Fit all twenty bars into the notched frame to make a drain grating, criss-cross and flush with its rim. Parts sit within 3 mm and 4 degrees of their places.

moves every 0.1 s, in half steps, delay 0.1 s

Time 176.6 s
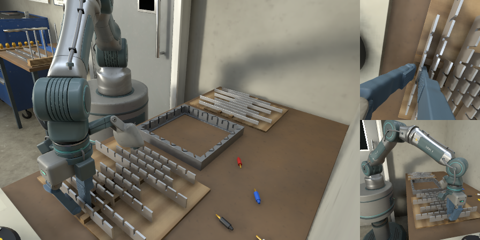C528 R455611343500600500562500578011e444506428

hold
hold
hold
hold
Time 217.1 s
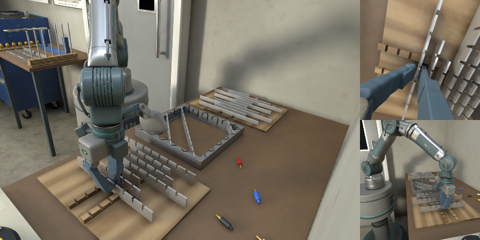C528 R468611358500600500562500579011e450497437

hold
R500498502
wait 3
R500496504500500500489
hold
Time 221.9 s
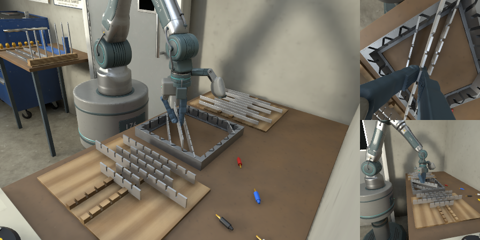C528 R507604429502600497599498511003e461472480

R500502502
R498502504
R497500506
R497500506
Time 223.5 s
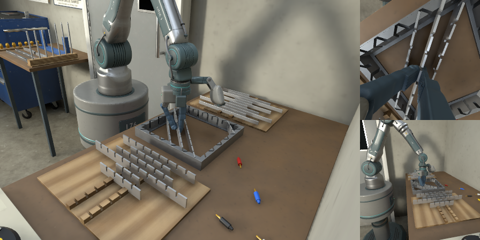C528 R507611430502600499599498511003e465475476

hold
R498498502
hold
hold
R498498502502500500510
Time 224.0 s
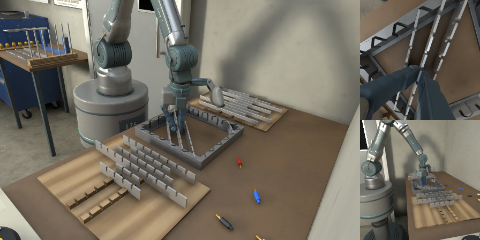C528 R507612430502600499599498511003e465475476

R498498502502500500505
hold
R498496500
hold
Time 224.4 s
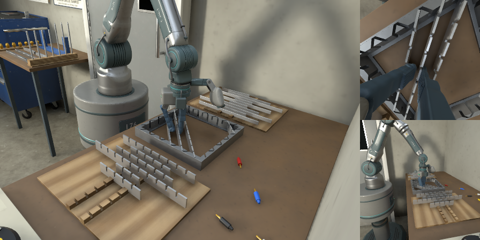C528 R507612430502600500599498511011e465475476

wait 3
R500494502498500498500
R502488502
R502472502498500500500
R500458498
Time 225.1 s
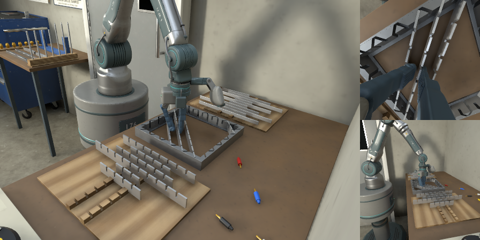C528 R508611430502600499599498511011e464474477

R490452485500494500500
R480454466500488500500
R467460442500480500500
R458466422500472500500
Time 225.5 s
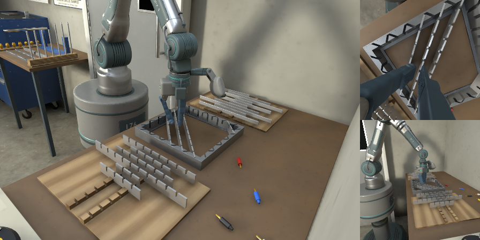C528 R506602426502600499599498515011e460472479

R451474411500468502500
R449480408500468502500
R448486406500468502500
R448490406500468502500
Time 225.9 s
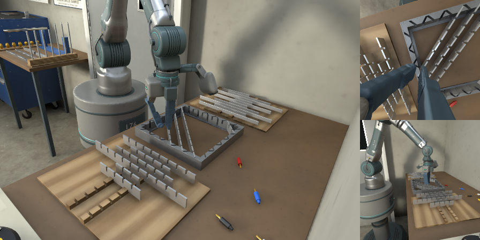C528 R496597408502600500593498537011e456474472

R449494408498468502500
R449496409498468500500
R449500409498468500500
R449504408498468502500
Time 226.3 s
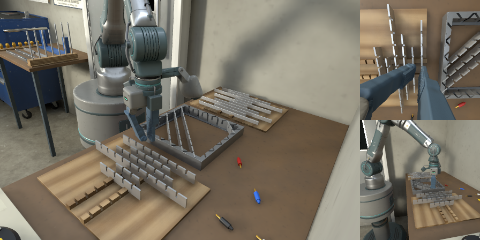C528 R485595387502600501581498558011e454479461

R451512411498470502500
R456518419498472502500
R467526444498480502500
R482530468498488500500
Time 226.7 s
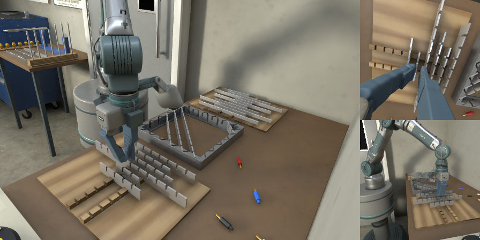C528 R474598368501600501566499575011e451488448

R493520489
hold
hold
hold
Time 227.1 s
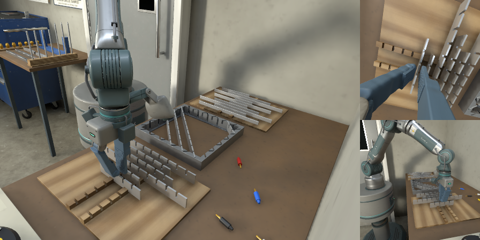C528 R471603363501600501562499578011e451491443

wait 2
R500496504
R502496504
hold
R500498504
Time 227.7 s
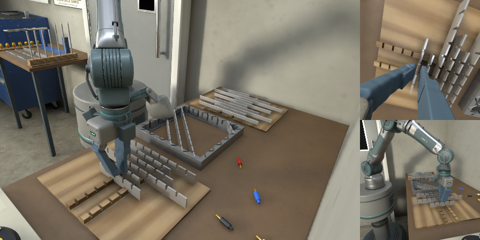C528 R472603363501600500562499578011e451491444

hold
hold
R500504502
R500512502
R500520502
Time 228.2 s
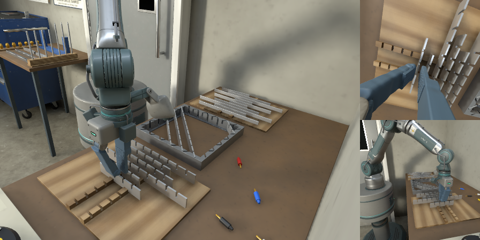C528 R472603364501600500562500578011e451491443

R498522502
R498524502
R498522502
R498516500
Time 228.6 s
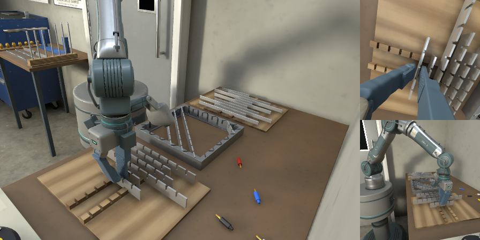C528 R472608363501600500562499578011e451493441

R498508498
hold
hold
hold
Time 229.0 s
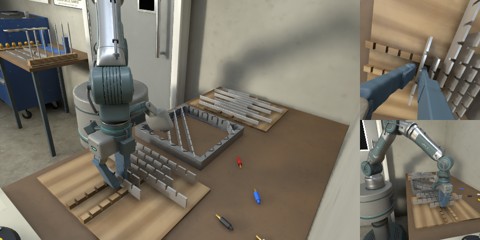C528 R471611363501600500562499578011e452494440

R500498502500500502489
hold
hold
R498496504
R498486504
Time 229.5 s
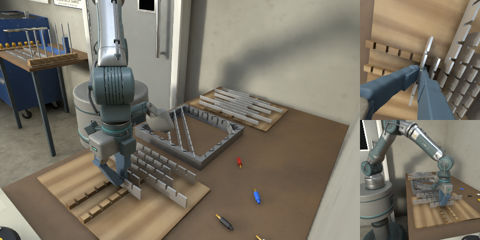C528 R471611363500600500562500578003e452495440

R500468502
R500450504
R501440510500502500500
R507444527500508500500
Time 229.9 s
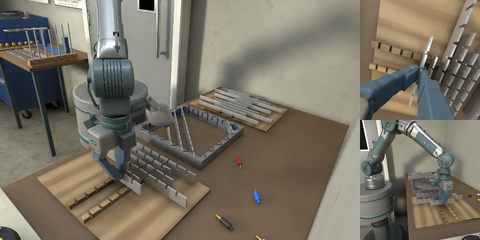C528 R471604363500600500562500578003e451491443

R517452554500518500500
R524464580500526500500
R528474595500532498500
R531482603502534498500
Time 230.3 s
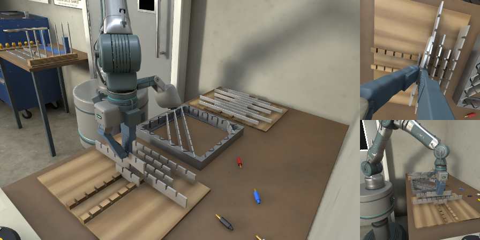C528 R474596373500600500571500570003e451484452

R531488603502534500500
R531494603502536500500
R531498603502536500500
R531500603500534498500
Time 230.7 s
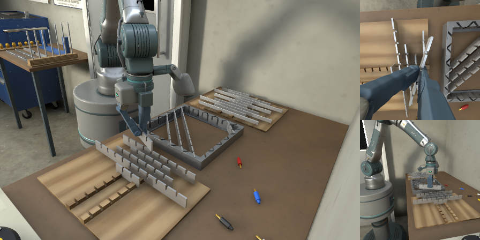C528 R482595397501600500589499546003e452474470

R531506603500534498500
R528512601502534498500
R528520595502532500500
R522528578502526500500
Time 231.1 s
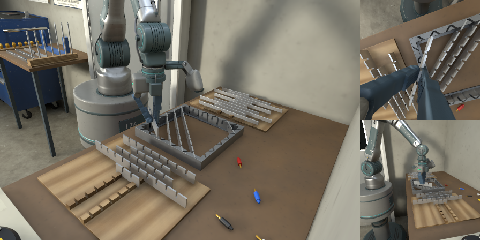C528 R488596416501600499597499525003e452470479

R514534551500516498500
R507528525500508498500
hold
hold
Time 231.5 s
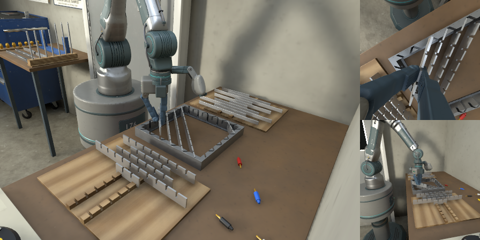C528 R492603428502600499599498511003e454470482

R498496500
hold
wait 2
R498498500
hold
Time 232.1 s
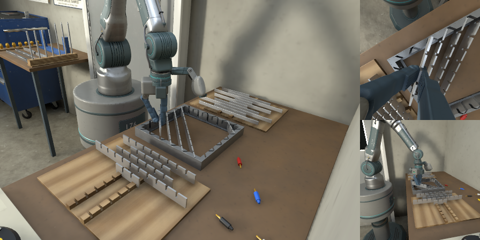C528 R492604428502600500599498511003e454470482

hold
hold
R500498500
R500500498496502500500
R500504496
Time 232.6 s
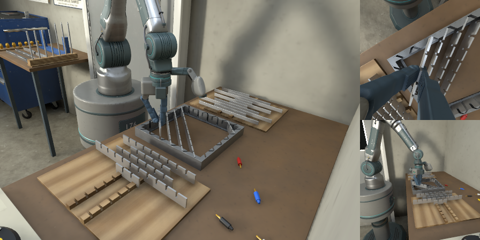C528 R492604427502600499599499511003e454470482

R500504500
R500504500498500498500
R498504502
R498504504
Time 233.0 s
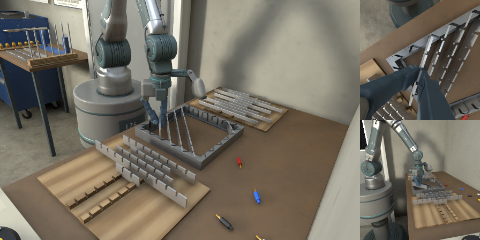C528 R492606427502600497599498511003e454470481

R499502506
R499500506502500500500
R498500504504500502500
R500502502506500501500
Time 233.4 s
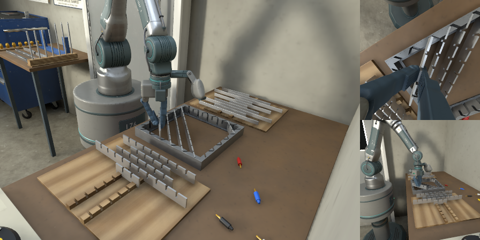C528 R491606428502600498599498511003e455470481

R500506502
R498506502
R498506502
R498506502
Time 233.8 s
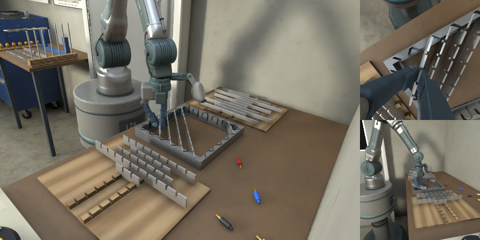C528 R491608428502600500599498511003e456471479

R498508502
R500508502
R500506500
R498506500
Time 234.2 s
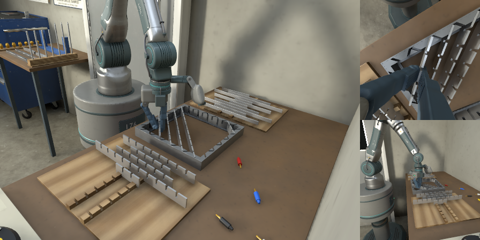C528 R491611428502600500599498511003e457472477

R498506502
R498508502
R498508502
R498504502
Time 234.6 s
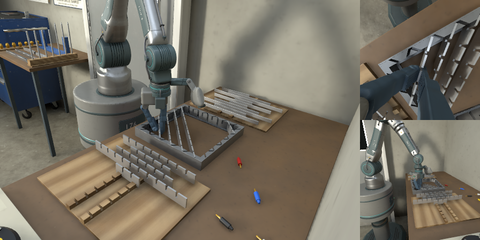C528 R491613428502600500599498511003e458473476

R500500502
hold
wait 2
R498498500500500500510
R498498500500500500505
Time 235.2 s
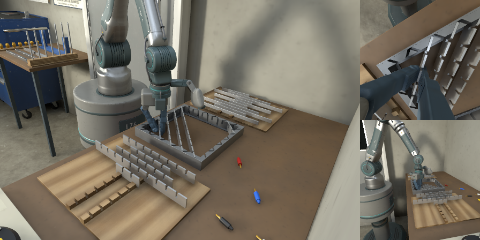C528 R491613428502600500599498511003e458473475

hold
hold
hold
hold
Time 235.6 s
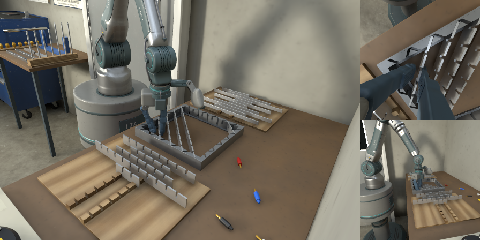C528 R491613428502600500599498511011e458473475

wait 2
R500494502
R502486504
R502472504
R502458500
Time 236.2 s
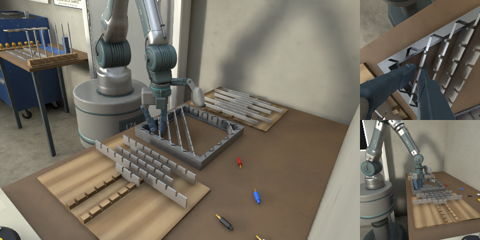C528 R492611428502600500599498511011e457472477

R496450486500496500500
R490450467500488500500
R483456440500476500500
R478464416500468502500
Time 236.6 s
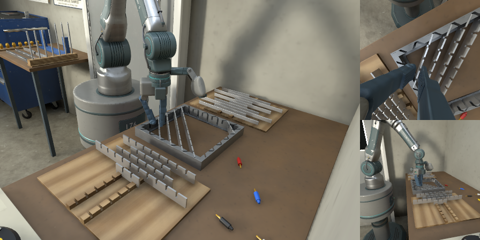C528 R490601421502600500598498520011e453471479

R472474405500464502500
R472482403500462500500
R472486403500462500500
R474490402498462502500
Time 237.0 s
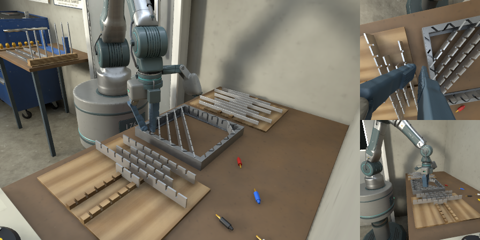C528 R485597402501600501590498543011e453474471

R474496402498462502500
R474502404498462500500
R473508407498462500500
R475516412498466500500
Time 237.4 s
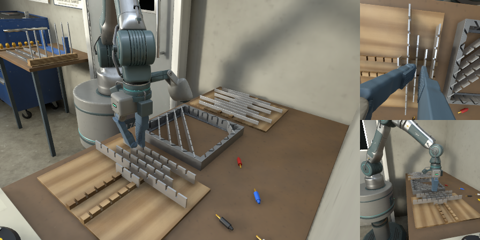C528 R479597381501600502575499567011e453481458

R482526436498476500500
R489530463498486500500
R496518486496492500500
hold
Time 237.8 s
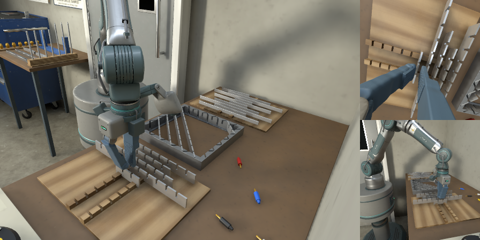C528 R476603368500600502563499578011e453489447

R500498504
hold
hold
hold
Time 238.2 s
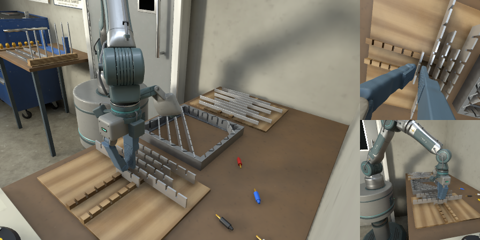C528 R476603368500600500562500578011e453489446

R500496504
hold
R500496504
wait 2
R500504502
R500510502
R500518502
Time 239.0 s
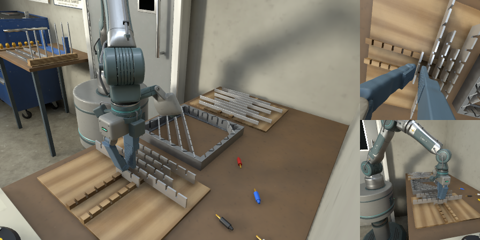C528 R476603369500600500562500578011e453489446

R500522502
R500526502
R500524502
R498516500
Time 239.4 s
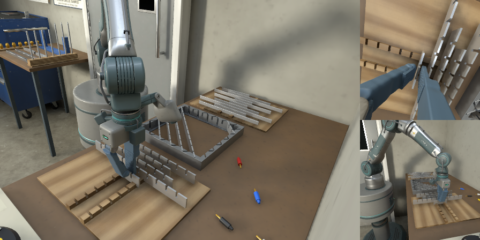C528 R476609368500600500562500578011e454492443

R496508500
hold
hold
R500496500
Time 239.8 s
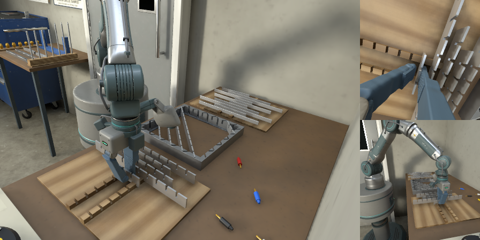C528 R475611368500600500562500578011e454492443

hold
R500498502500502500489
hold
hold
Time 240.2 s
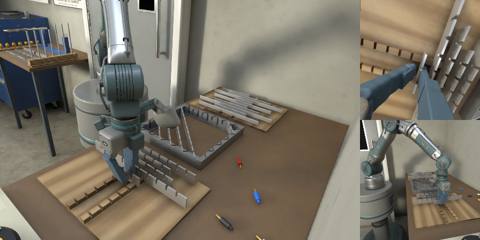C528 R475611368500600500563500578011e454492443

hold
hold
hold
R500494502
R500478502
